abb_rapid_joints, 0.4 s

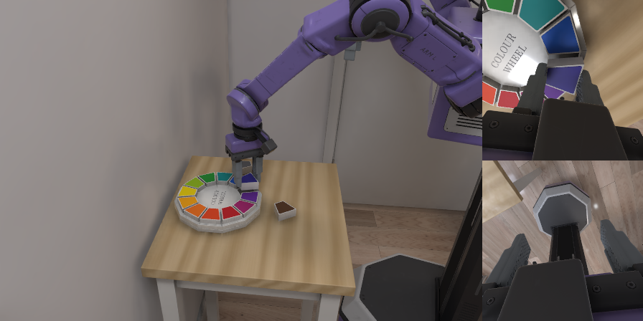R joints 141 31 71 116 102 98 -136, 355 -55 293, 0 0 -100, 0 -100 0, 94. L joints 136 30 8 97 -27 -52 -16, 515 343 62, 0 0 -100, -70 -71 0, 41. Torso joints 697. Camera 204 1088 606, 34 -78 -52, -92 -40 -1
T_ROB_R: MoveAbsJ [140.5,31.0,71.0,116.1,102.3,98.4,-135.5], vmax, fine, tool0;
T_ROB_R: g_MoveTo 94.0;
T_ROB_L: MoveAbsJ [135.6,30.4,8.3,96.9,-27.0,-52.3,-15.7], vmax, fine, tool0;
T_ROB_L: g_MoveTo 40.7;
Set_torso [696.5];

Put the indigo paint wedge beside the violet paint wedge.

T_ROB_L: MoveAbsJ [134.0,30.3,8.4,96.6,-27.9,-50.6,-16.1], vmax, fine, tool0;
T_ROB_L: g_MoveTo 27.7;
